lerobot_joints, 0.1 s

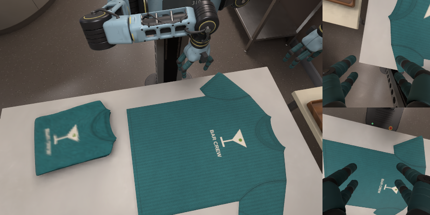R joints 114 24 -87 106 114 -96 -19, 367 -23 273, 0 0 -100, -22 97 0, 72, tips 19 -43 131, 19 45 131, -19 45 131, -19 -45 131. L joints 1 118 7 107 -60 89 -59, 392 404 263, -1 0 -100, 22 -97 0, 72, tips 19 43 131, 19 -45 131, -19 -45 131, -19 45 131. Torso joints 657. Base. Camera 769 -214 852, -41 7 -91, 17 98 -1
{"right_j1.pos": 113.5, "right_j2.pos": 24.1, "right_j3.pos": -86.6, "right_j4.pos": 106.5, "right_j5.pos": 114.4, "right_j6.pos": -95.8, "right_j7.pos": -18.5, "right_grip.pos": 65, "right_thumb_x.pos": 18.6, "right_thumb_y.pos": -43.3, "right_thumb_z.pos": 131.2, "right_index_x.pos": 18.6, "right_index_y.pos": 45.2, "right_index_z.pos": 131.3, "right_middle_x.pos": -18.6, "right_middle_y.pos": 45.2, "right_middle_z.pos": 131.3, "right_ring_x.pos": -18.6, "right_ring_y.pos": -45.2, "right_ring_z.pos": 131.3, "left_j1.pos": 1.2, "left_j2.pos": 118.4, "left_j3.pos": 6.7, "left_j4.pos": 107.5, "left_j5.pos": -60.4, "left_j6.pos": 88.9, "left_j7.pos": -58.6, "left_grip.pos": 64, "left_thumb_x.pos": 18.6, "left_thumb_y.pos": 43.2, "left_thumb_z.pos": 131.4, "left_index_x.pos": 18.6, "left_index_y.pos": -44.9, "left_index_z.pos": 131.4, "left_middle_x.pos": -18.6, "left_middle_y.pos": -44.9, "left_middle_z.pos": 131.4, "left_ring_x.pos": -18.6, "left_ring_y.pos": 44.9, "left_ring_z.pos": 131.4, "t1.pos": 657.2, "forward.pos": 0.0, "left.pos": 0.0, "turn_left.pos": 0.0}

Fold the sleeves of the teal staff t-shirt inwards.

{"right_j1.pos": 110.1, "right_j2.pos": 31.1, "right_j3.pos": -88.6, "right_j4.pos": 110.9, "right_j5.pos": 110.5, "right_j6.pos": -94.6, "right_j7.pos": -31.5, "right_grip.pos": 60, "right_thumb_x.pos": 18.6, "right_thumb_y.pos": -40.3, "right_thumb_z.pos": 131.2, "right_index_x.pos": 18.6, "right_index_y.pos": 41.2, "right_index_z.pos": 131.3, "right_middle_x.pos": -18.6, "right_middle_y.pos": 41.2, "right_middle_z.pos": 131.3, "right_ring_x.pos": -18.6, "right_ring_y.pos": -41.2, "right_ring_z.pos": 131.3, "left_j1.pos": -4.0, "left_j2.pos": 120.5, "left_j3.pos": 7.3, "left_j4.pos": 109.3, "left_j5.pos": -60.6, "left_j6.pos": 82.5, "left_j7.pos": -47.1, "left_grip.pos": 46, "left_thumb_x.pos": 18.6, "left_thumb_y.pos": 30.2, "left_thumb_z.pos": 130.3, "left_index_x.pos": 18.6, "left_index_y.pos": -24.9, "left_index_z.pos": 129.4, "left_middle_x.pos": -18.6, "left_middle_y.pos": -24.9, "left_middle_z.pos": 129.4, "left_ring_x.pos": -18.6, "left_ring_y.pos": 24.8, "left_ring_z.pos": 129.4, "t1.pos": 657.8, "forward.pos": 0.0, "left.pos": -0.1, "turn_left.pos": 0.0}
